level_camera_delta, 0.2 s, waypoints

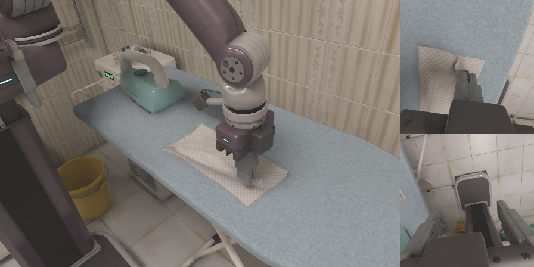R -310 202 371, 0 100 0, -73 0 -68, 94. L 40 409 425, 0 100 0, -75 0 -67, 2. Camera 1336, -7 59 81, 99 11 0

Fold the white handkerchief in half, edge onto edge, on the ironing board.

R500500500500500500500 L495510484499500500503
